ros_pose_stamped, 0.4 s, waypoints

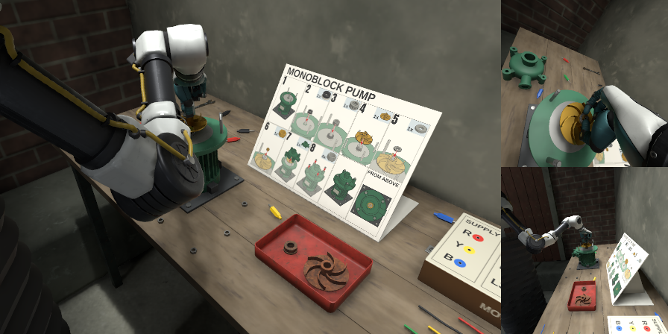R 494 -376 200, 1 0 -100, 99 10 1, 3, tips 12 34 106, 19 58 108, 7 45 63, -11 43 56, -22 42 51. Base. Camera -315 -439 592, 82 -9 -57, -12 -99 -1
pose: {position: {x: 0.4940, y: -0.3757, z: 0.1997}, orientation: {x: 0.671, y: 0.741, z: 0.006, w: 0.004}}
gripper: {position: 0.0025}
thumb: {thumb_x: 0.0122, thumb_y: 0.0338, thumb_z: 0.1063}
index: {index_x: 0.0187, index_y: 0.0580, index_z: 0.1078}
middle: {middle_x: 0.0068, middle_y: 0.0446, middle_z: 0.0629}
ring: {ring_x: -0.0105, ring_y: 0.0427, ring_z: 0.0560}
little: {little_x: -0.0220, little_y: 0.0419, little_z: 0.0511}
base: {forward: 0.0000, left: 0.0000, turn_left: 0.000}

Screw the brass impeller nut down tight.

pose: {position: {x: 0.4924, y: -0.3798, z: 0.1929}, orientation: {x: 0.733, y: 0.681, z: 0.001, w: -0.001}}
gripper: {position: 0.0000}
thumb: {thumb_x: 0.0216, thumb_y: 0.0514, thumb_z: 0.0961}
index: {index_x: 0.0220, index_y: 0.0412, index_z: 0.0976}
middle: {middle_x: 0.0068, middle_y: 0.0444, middle_z: 0.0627}
ring: {ring_x: -0.0103, ring_y: 0.0426, ring_z: 0.0561}
little: {little_x: -0.0215, little_y: 0.0417, little_z: 0.0513}
base: {forward: -0.0001, left: 0.0000, turn_left: 0.001}
